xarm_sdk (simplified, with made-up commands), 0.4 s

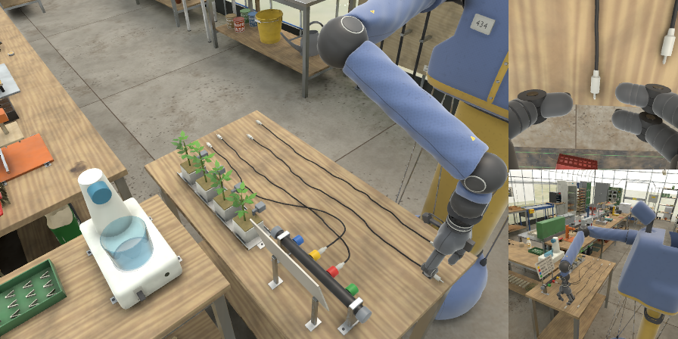R 577 240 917, -1 0 -100, -100 -2 1, 40, tips 0 -32 159, 15 31 160, -15 31 160. Base. Camera 1276 453 1849, -38 -63 -67, -81 58 -8
arm.set_servo_cartesian([577.0, 239.8, 916.9, 179.7, -0.1, -88.9])
arm.set_gripper_position(223)
arm.move_thumb(0.0, -31.8, 158.8)
arm.move_index(15.2, 30.6, 160.0)
arm.move_middle(-15.2, 30.6, 160.1)
base.move(0.0, 0.0, 0.0)

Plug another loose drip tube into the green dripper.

arm.set_servo_cartesian([574.4, 231.7, 880.8, 179.8, 0.0, -88.3])
arm.set_gripper_position(149)
arm.move_thumb(0.0, -25.3, 158.8)
arm.move_index(15.2, 23.8, 160.0)
arm.move_middle(-15.2, 23.8, 160.1)
base.move(0.1, 0.0, 0.0)
